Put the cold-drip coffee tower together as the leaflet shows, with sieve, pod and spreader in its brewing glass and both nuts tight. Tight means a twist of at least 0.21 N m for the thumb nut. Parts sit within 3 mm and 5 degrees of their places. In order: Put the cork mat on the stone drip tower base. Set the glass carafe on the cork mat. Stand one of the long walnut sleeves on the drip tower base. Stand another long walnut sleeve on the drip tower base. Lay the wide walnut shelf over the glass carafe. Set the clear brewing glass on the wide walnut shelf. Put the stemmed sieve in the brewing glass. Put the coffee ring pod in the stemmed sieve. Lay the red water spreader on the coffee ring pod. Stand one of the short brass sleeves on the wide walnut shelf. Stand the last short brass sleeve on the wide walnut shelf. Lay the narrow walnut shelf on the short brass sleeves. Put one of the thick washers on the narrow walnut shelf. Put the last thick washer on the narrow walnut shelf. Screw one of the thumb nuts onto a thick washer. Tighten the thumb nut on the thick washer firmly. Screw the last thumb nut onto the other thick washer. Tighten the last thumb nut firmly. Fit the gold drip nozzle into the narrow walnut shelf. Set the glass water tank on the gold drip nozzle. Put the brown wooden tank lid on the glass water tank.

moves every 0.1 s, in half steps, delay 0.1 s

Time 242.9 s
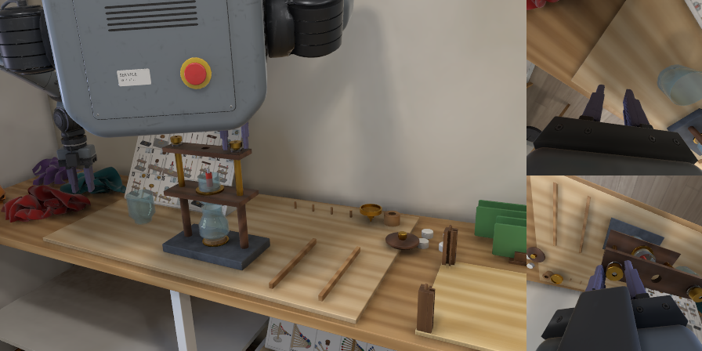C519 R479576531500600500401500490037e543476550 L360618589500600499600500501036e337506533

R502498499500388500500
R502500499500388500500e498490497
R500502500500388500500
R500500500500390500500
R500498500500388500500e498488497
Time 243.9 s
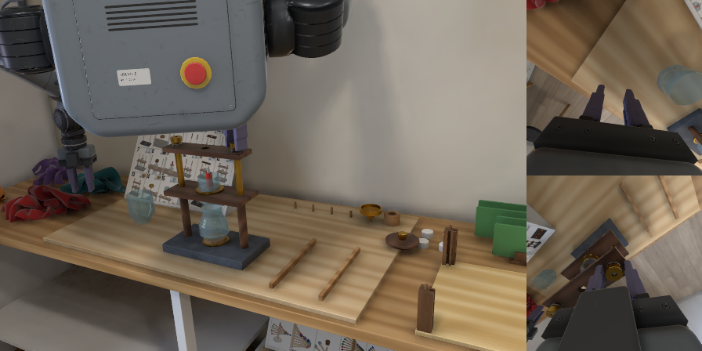C519 R479576531500600501561500421037e541471548 L360618589500600499600500501036e337506533

hold
R500500500
hold
hold
R500500500500518500493
R500500500500562500500e503502501
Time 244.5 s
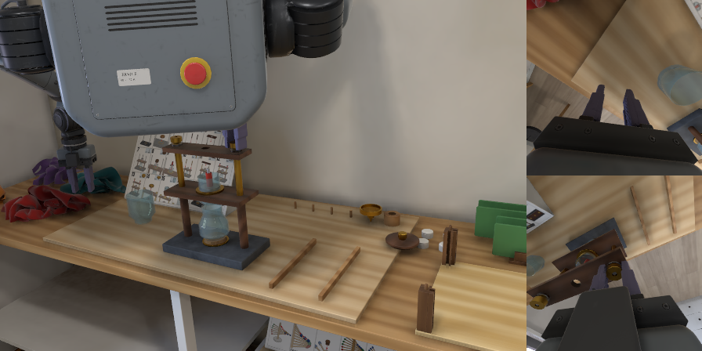C519 R479576531500600501569500428027e541470548 L360618589500600499600500501036e337506533

R500500500500598500504
R500500500500612500500
R500500500500614500500e504508502
R500500500500614500500
R500500500500614500500
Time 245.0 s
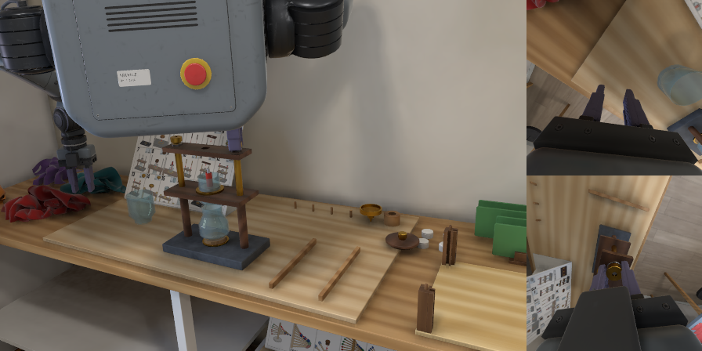C519 R479576531501600500482500402027e541472549 L360618589500600499600500501036e337506533

R500500500500614500500e502508503
R500500500500614500500
R500500500500614500500
R500500500500614500500e503508501
R500500500500614500500
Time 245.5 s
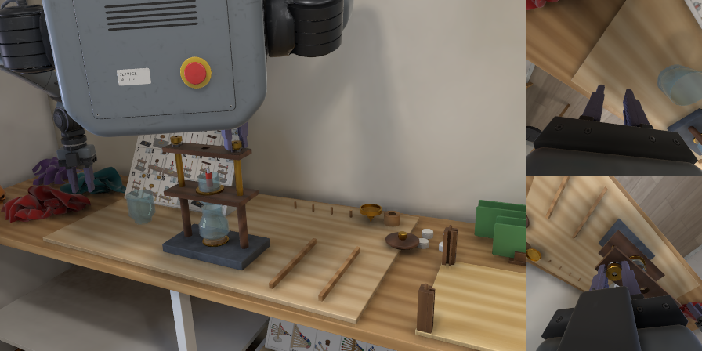C519 R479576531500600500408500460027e543476550 L360618589500600499600500501036e337506533

R500500500500614500500
R500500500500614500500e503506501
R500500500500606500500
R500500500500582500500
R500500500500566500500
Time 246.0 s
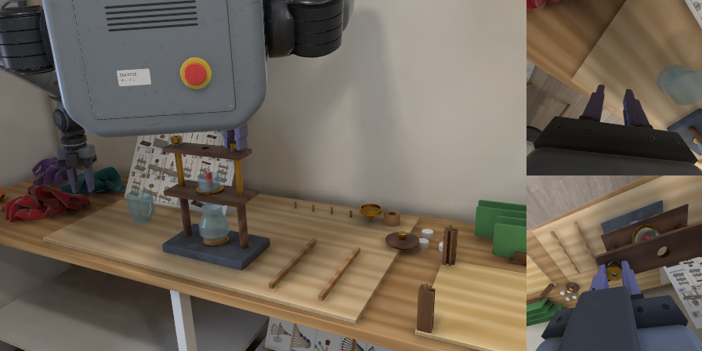C519 R479576531500600500426500567027e544478550 L360618589500600499600500501036e337506533

R500500500500560500500
R500500500500560500500
R500500500500560500500e500500500
R500500500500560500500
R500500500500560500500
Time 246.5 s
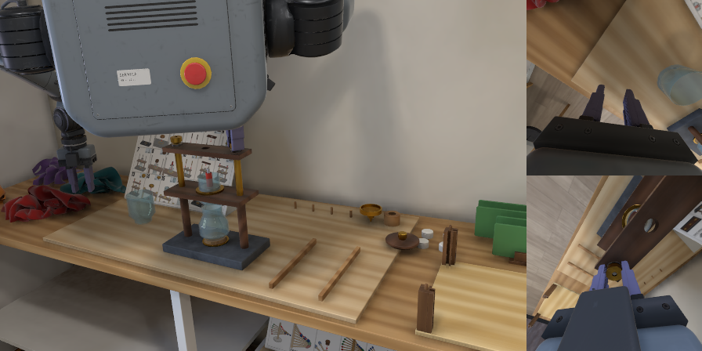C519 R479576531499600500467500595027e544479550 L360618589500600499600500501036e337506533

R500500500500552500500
R500500500500530500500
R500500500499512498490
hold
hold
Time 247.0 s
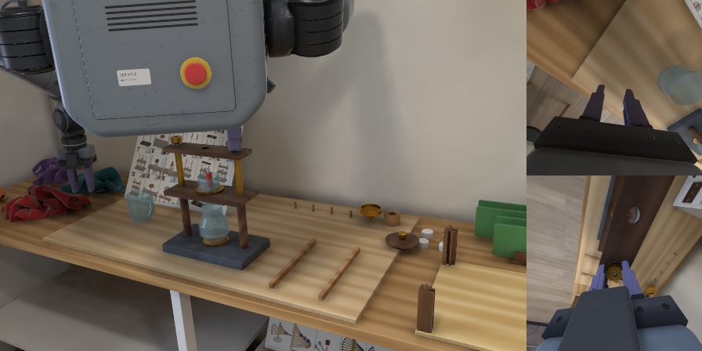C519 R479576531500600500501500600028e544480551 L360618589500600499600500501036e337506533

hold
hold
hold
R500500500500502500512
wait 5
R500494500
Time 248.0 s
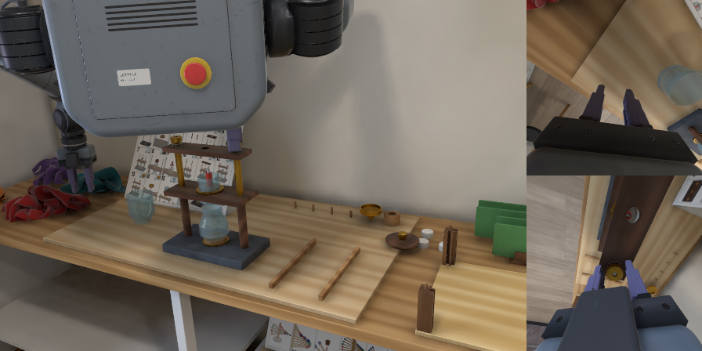C519 R479576531500600500502500600040e544480551 L360618589500600499600500501036e337506533

R500478500
R503462501
R509452504e525462479
R521462509e533450469
R535492517e541466472
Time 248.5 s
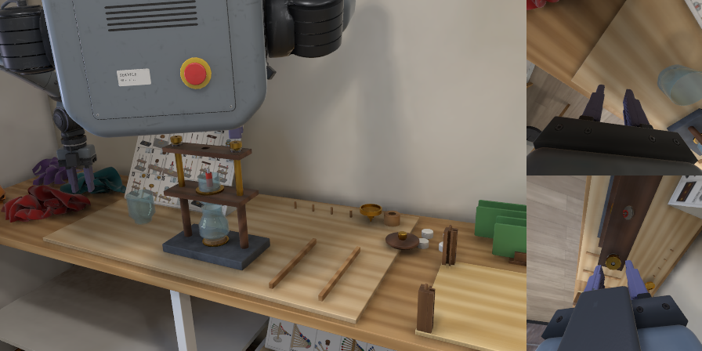C519 R480569531500600500502500600040e547475548 L360618589500600499600500501036e337506533

R551522524498500501540e553506479
R566544531
R578558536
R585564539
R587564540502498499500
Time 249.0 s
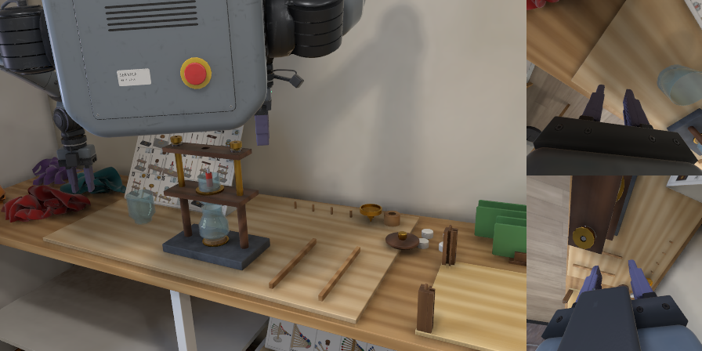C519 R497577539499600499502501600057e563478541 L360618589500600500600500501036e337506533

R590564540e571544459
R590566540e565542456
R588566541e556540456
R588566541e556556454
R588566541e548556456
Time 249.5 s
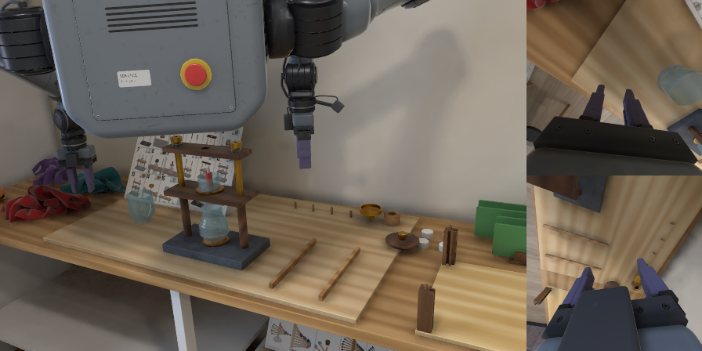C519 R522596551499600499501501600080e582491530 L360618589500600500600500501036e337506533

R588566541e541556458
R589566543e530548464
R590566540e522538471
R588564541503498501500e516540475 Le497504499
R584562542e508532486
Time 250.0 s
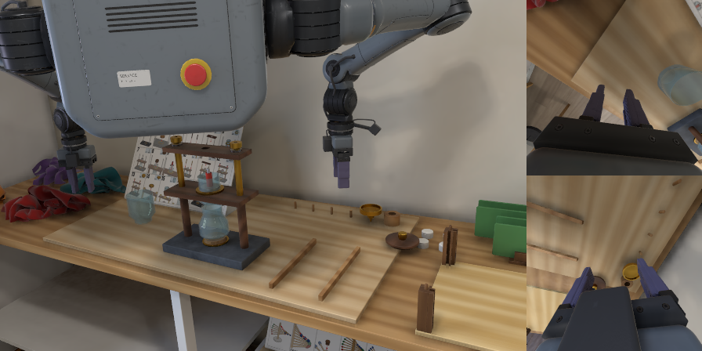C519 R547614561500600499501501600080e592505519 L360618589500600499600500501036e337506533

R580560539e501524497
R570552534
R549536525
R528520516
R511508507
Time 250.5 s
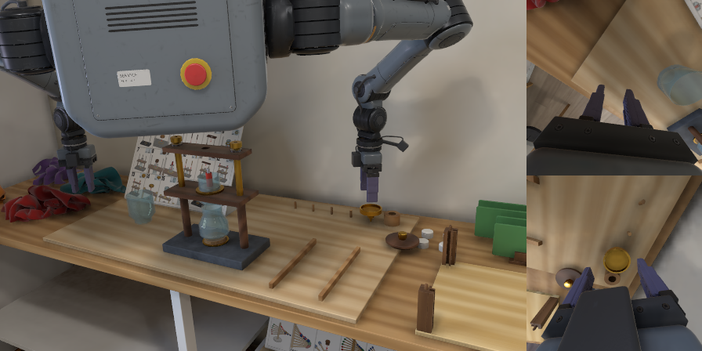C519 R566628570499600500500500600080e592511518 L360618589500600500600500501036e337506533

R502502503
hold
hold
hold
R500510500
R502524499
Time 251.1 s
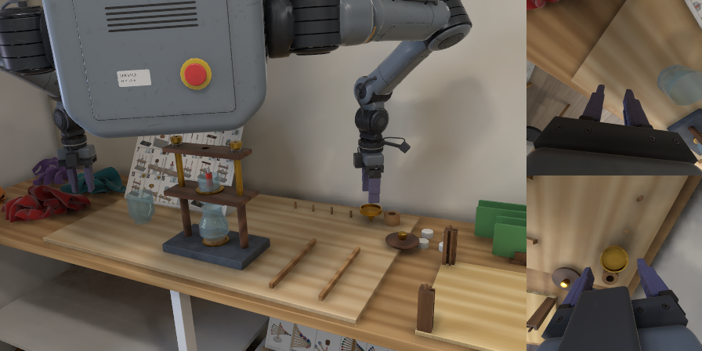C519 R566629571499600500500500600080e592512519 L360618589500600499600500501036e337506533

R501536497
R502542499
R502538499
R500528500
R500514500
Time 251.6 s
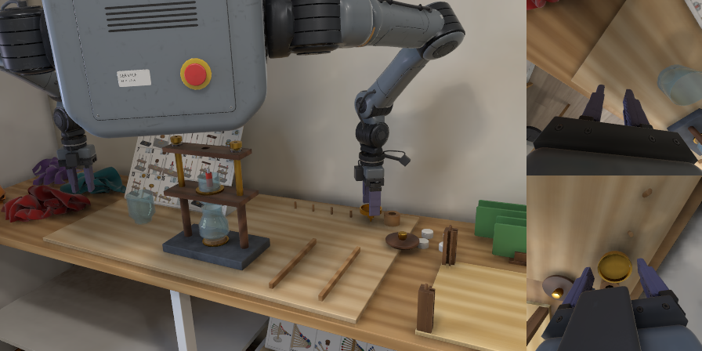C519 R567638570499600500500500600080e590517521 L360618589499600499600501501036e337506533

hold
hold
R500500500499500498460
R500500500499500498460
R498502501500500500460
R500502500500500500460
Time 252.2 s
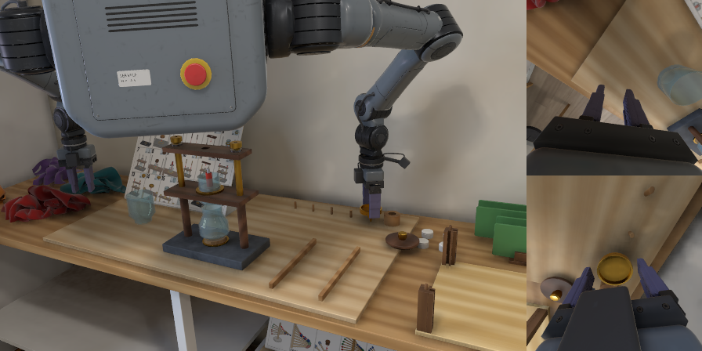C519 R567639570500600500500500600079e589518522 L360618589500600499600500501036e337506533

R500500500500500500460
R500500500500500500490
R500500500500500500490
R500500500500500500490
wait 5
R500482500
R497462499
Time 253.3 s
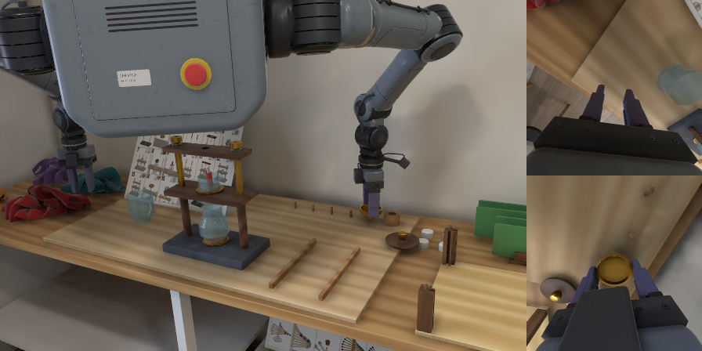C519 R567640570500600500500500600061e589518522 L360618589500600499600500501036e337506533

R487442498
R473430493
R454428487
R435430484
R422426480
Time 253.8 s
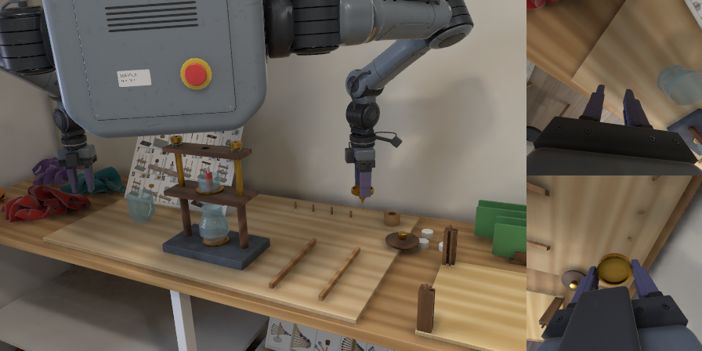C519 R559622568500600500500500600061e593511518 L360618589500600499600500501036e337506533

R416422479
R414424478
R411424477e478468529
R411426477498498501500e474464536
R409426478e467454542
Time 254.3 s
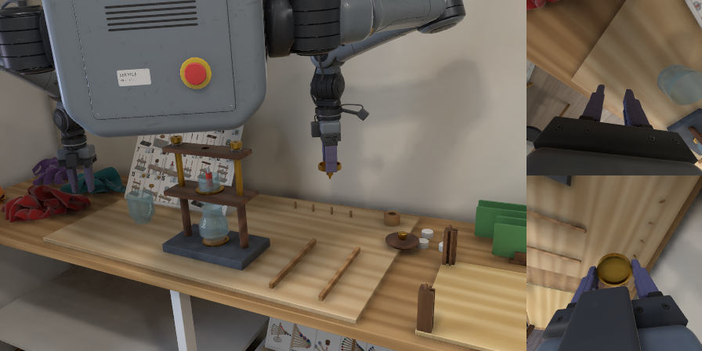C519 R535601562500600501500499600061e590504522 L360618589500600499600500501036e337506533

R407428475e453444548
R408430477e443432549
R407432475e430420547
R405430476e425422543
R405432476e429440536
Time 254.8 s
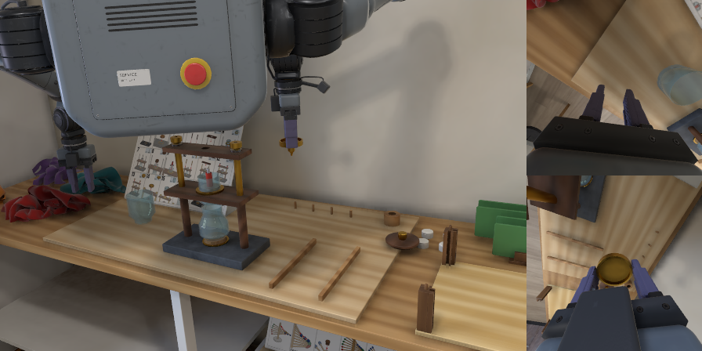C519 R510581556500600501499499600061e577487534 L360618589500600500600500501036e337506533

R403434475e417430529
R403436475e413428522
R404438477e414444519
R396452476e409464522
R393472474e402480526
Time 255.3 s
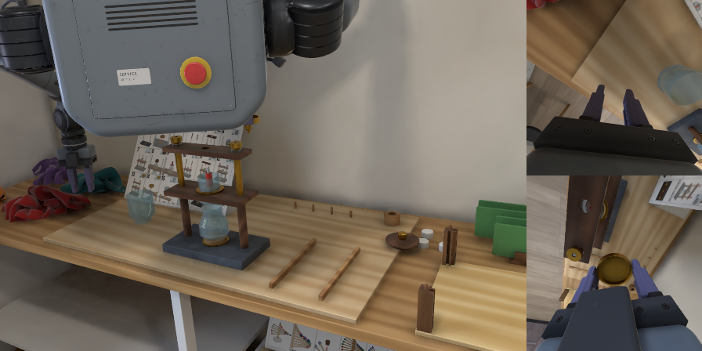C519 R483564550500600500500500600061e554469542 L360618589500600499600500501036e337506533

R396498472e398496527
R408520477
R433526483
R459520489
R481510495
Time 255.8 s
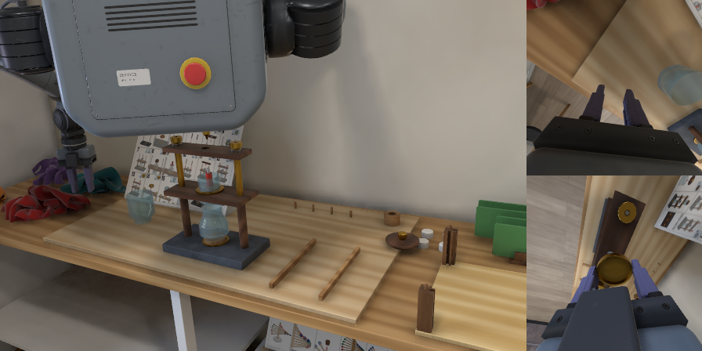C519 R459566544500600500500500600061e529469549 L360618589499600499600501501036e337506533

R495502499500500500500
hold
hold
R505512497
R509526492
R508532491
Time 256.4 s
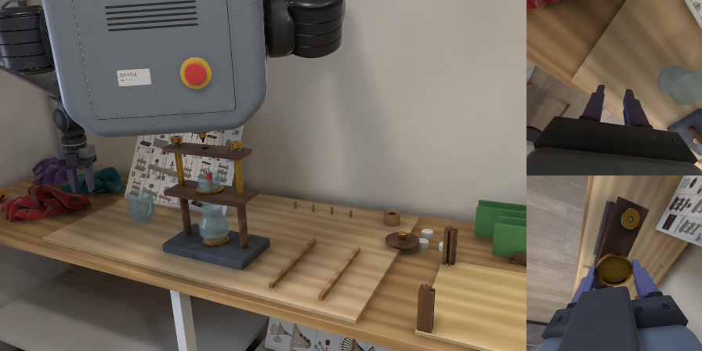C519 R458567543500600500499500600061e527470550 L360618589500600499600500501036e337506533

R504532495
R502524499
R500516500
R500512500
R500510500
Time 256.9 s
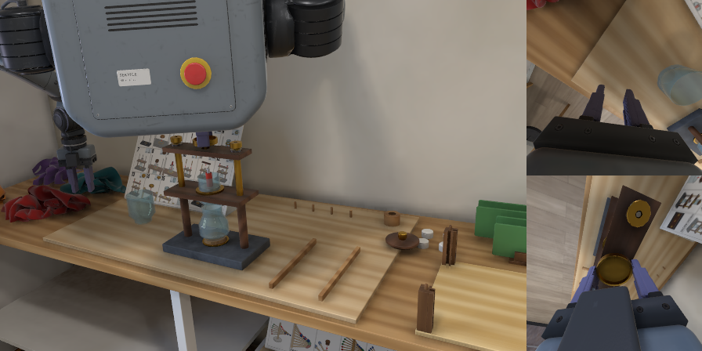C519 R460575542500600500499500600061e526475552 L360618589500600499600500501036e337506533

R500510500
R500510500e496500500
R500506500
hold
R500500500
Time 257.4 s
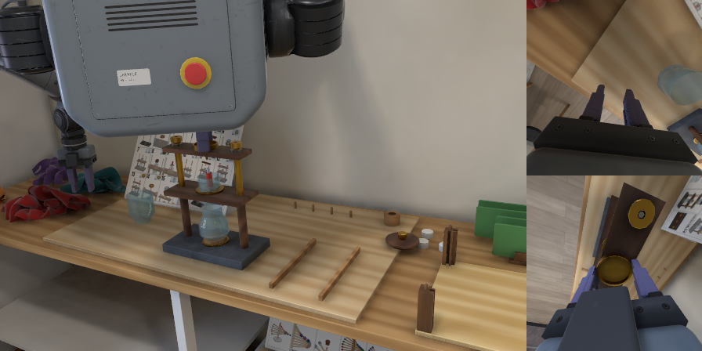C519 R459578542500600500499500600061e525476553 L360618589500600499600500501036e337506533

hold
R500500500500500500512
hold
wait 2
R500498500 L503500501500500500540
R500482500 L515500503500500500540
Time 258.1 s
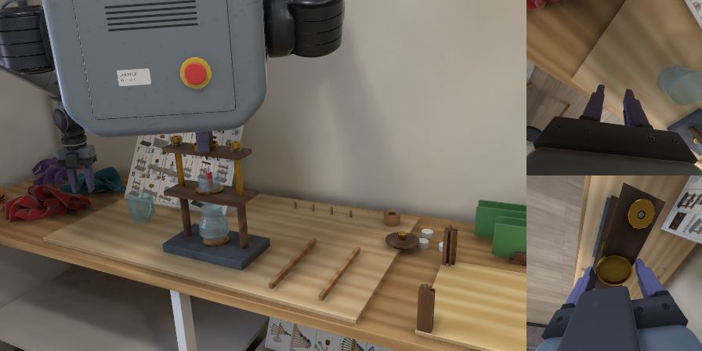C519 R459578542500600500499500600073e525476553 L360618589500600499600500501036e337506533

R503464501 L531498505500500500540
R518454499 L556498509500500500540
R533454497 L579498512500500500540
R556470498 L597496516500500500540
R577490497500500500467e579490480 L601496516500500500527e555500544
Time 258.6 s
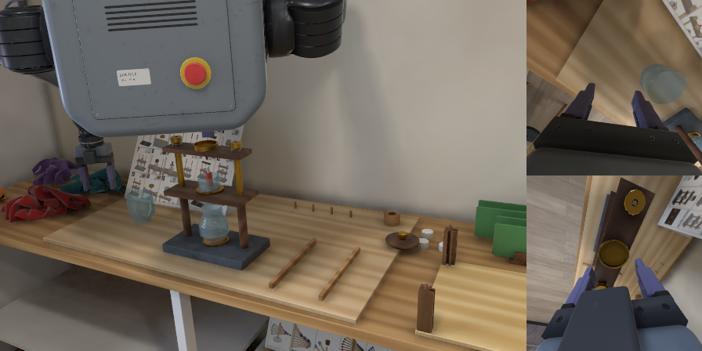C519 R465567542500600500499500600073e531471550 L374617591500600499600501501074e342507538

R599502496e600498473 L599498515
R614508494e615508464 L586498513
R621518493e619518455 L563498510
R621528493e617528447 L541498507
R615540491e610540443 L520498502
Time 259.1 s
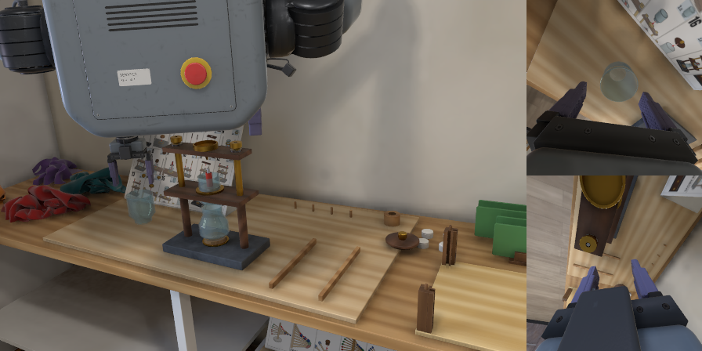C519 R494570540499600500499500600053e559472541 L397617594500600500600500501094e355507547

R611552492e601552439
R605562495e590558436
R603568494e582562430
R601572495e576564424
R599574496e568566417
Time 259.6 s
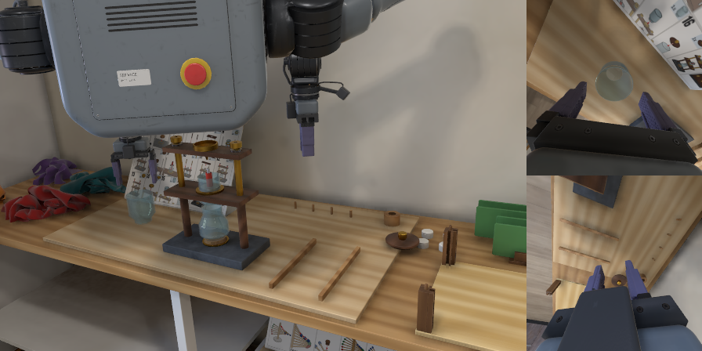C519 R524586538499600500499500600040e587486522 L398616595500600500600500501094e357508548

R597576497e559572411
R596576495e548574408
R596576495e537562407 Le502500499
R597578497e524546417
R596578495e517528433
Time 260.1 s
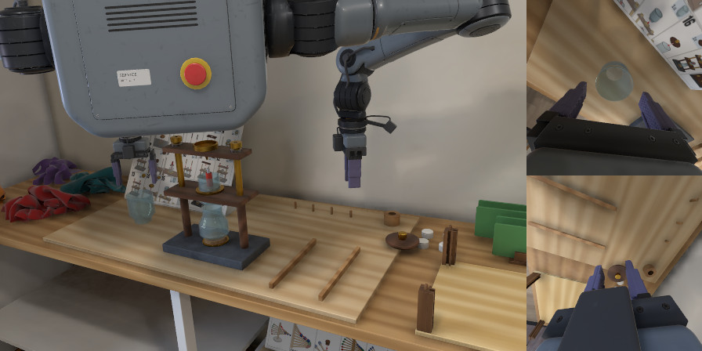C519 R548605536499600499499501600040e602505497 L398616594500600500600500501094e357507548

R595580496e509518451
R591576498
R581568497
R562552499
R541534499
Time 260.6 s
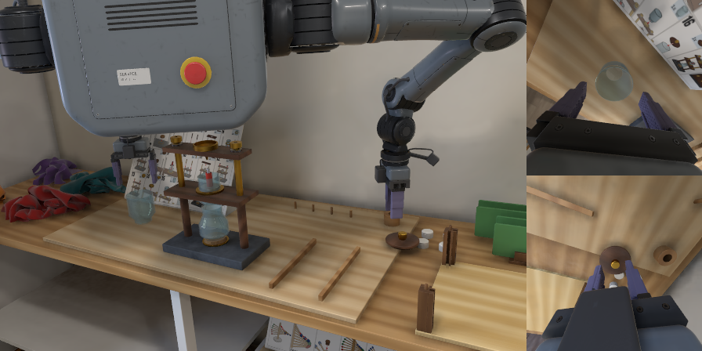C519 R575628534500600499499501600040e604511486 L398616595500600500600500501094e357507548

R519514501
R504504500
hold
hold
L500514500
L500532500
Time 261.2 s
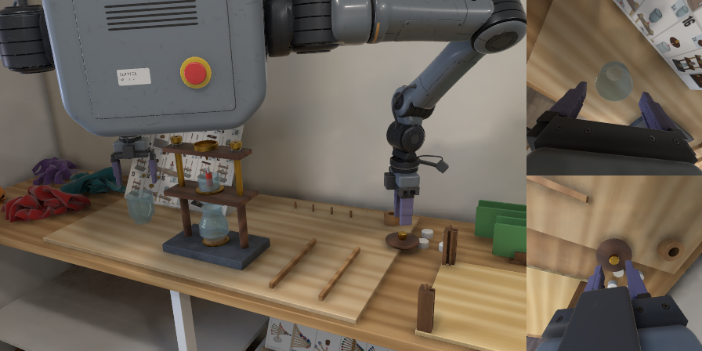C519 R579631534500600500499500600040e604511486 L398616595500600500600500501094e357507548

L500546500
L502554499
L500548500
L500536500
L500518500
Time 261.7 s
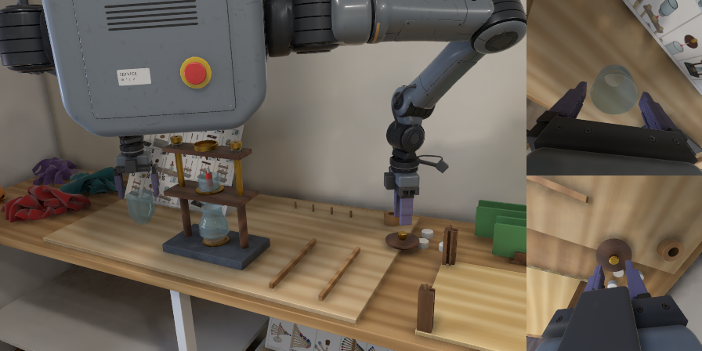C519 R579631534500600500499500600040e604511486 L398628595500600499600500501094e360514549

hold
hold
L500500500500500500460
L500500500500500500460
L500500500500500500460
hold
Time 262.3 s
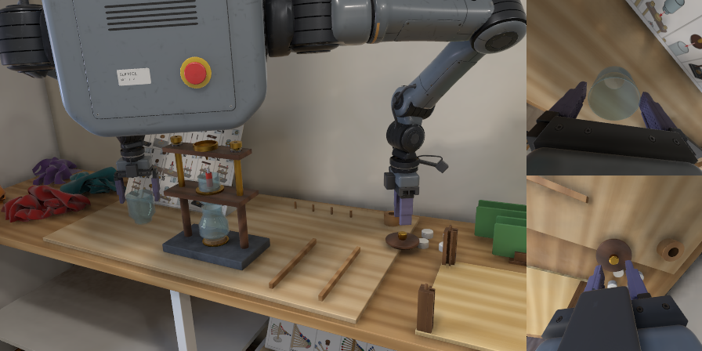C519 R579631534500600500499500600040e604511486 L398631595500600499600500501093e361516550

L500500500500500500460
L500502500500500500490
L500502500500500500490
L500502500500500500490
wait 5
L500482500
L502460499
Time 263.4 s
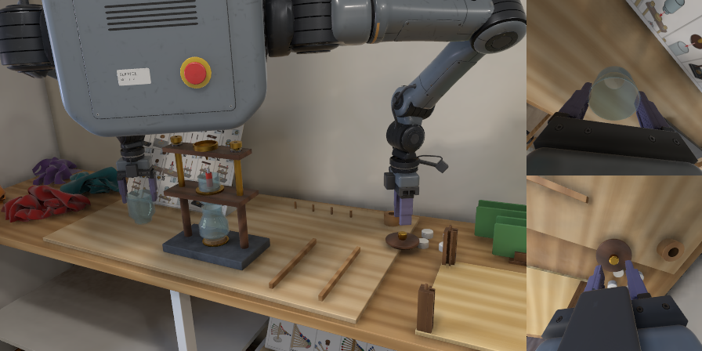C519 R579631534500600500499500600040e604511486 L398630594499600499600501501078e361516550

L509428495
L520406486
L530394476
L538390466
L542388464e493436492
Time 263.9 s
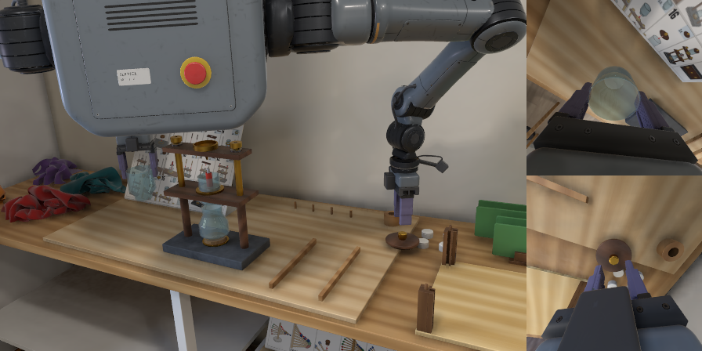C519 R579631534500600500499500600040e605511486 L403607590500600500600500501078e356505548

L544388463e500432493
L546388464e509420492
L545390462e520410491
L548394459e525410488
L554398453e532410484
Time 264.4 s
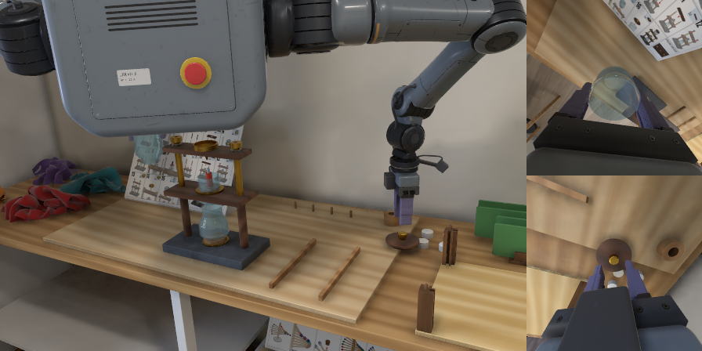C519 R579631534500600500499500600040e605511486 L416577580500600500600500501078e356484545

L561402449e534418483
L568410445e541418479
L573420438e547428482
L578432432e550448490
L587454427e556468500
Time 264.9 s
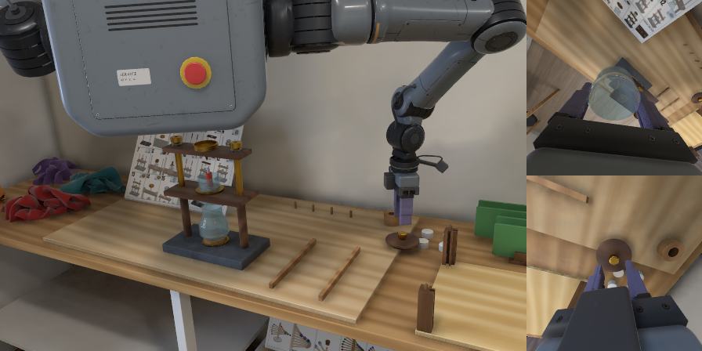C519 R579631534500600500499500600040e605511486 L433552565499600500600501501078e366462540

L592476424e566480510
L589498426e572490516
L582512430
L560516447
L540512465
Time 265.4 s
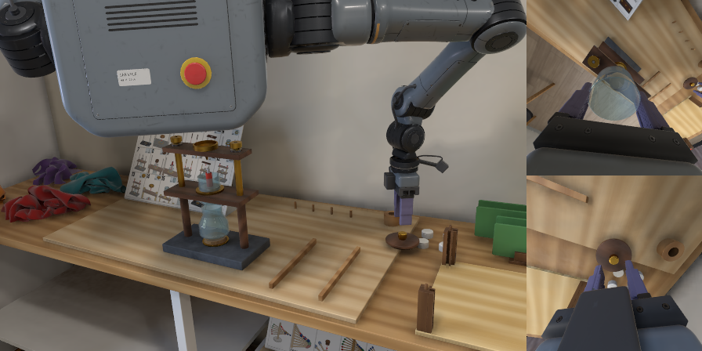C519 R579631534500600500499500600040e605511486 L456550545499600500600501501078e384457542

R498500501 L519506485
L505502497
hold
hold
L498510501
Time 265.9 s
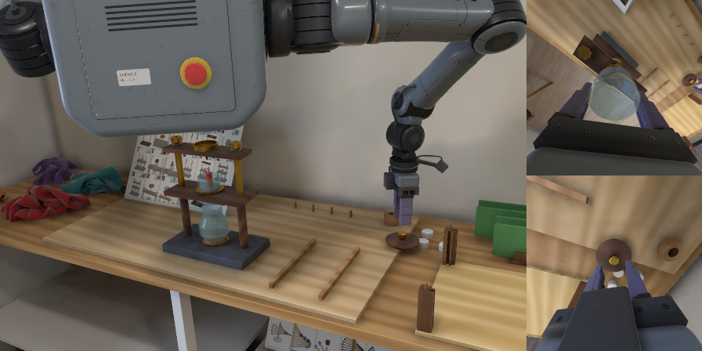C519 R579631534500600500499500600040e604511486 L460551542500600500600500501078e389458544

L497522502
L498530501
L499530503
L501522502
L500514500
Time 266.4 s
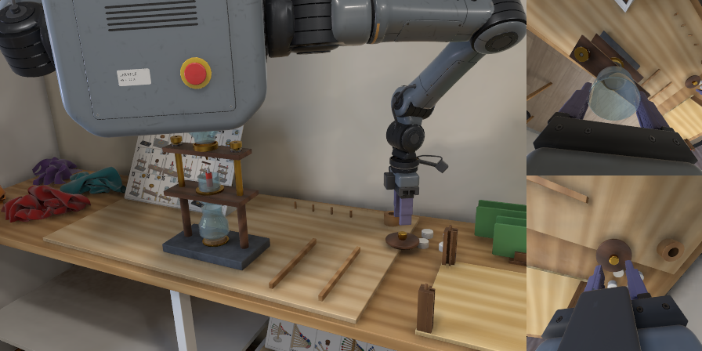C519 R579631534500600500499500600040e604511486 L459557542500600499600500501078e390461546

L500510500
L500508500
L500504500
hold
L500500500498500501500
